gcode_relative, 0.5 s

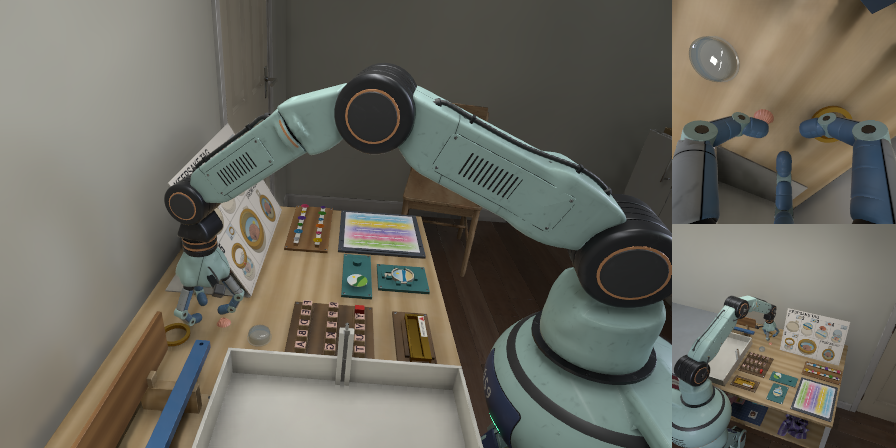R 607 -133 30, 0 0 -100, 100 9 0, 38, tips 0 -27 132, 23 13 132, -24 14 132. Base. Camera 359 504 601, 1 -88 -48, -100 -4 6

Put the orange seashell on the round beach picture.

G91 G1 X6.0 Y-11.3 Z0.8 A0.1 B0.0 C32.6 S38.1
